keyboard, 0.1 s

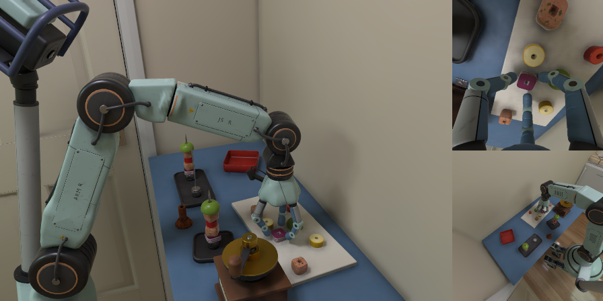R 96 567 719, 0 100 0, 98 0 21, 43, tips 0 -29 146, 26 14 146, -26 14 146. Base. Camera 605, -2 44 90, 100 5 0

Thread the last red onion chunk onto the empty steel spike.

> f2
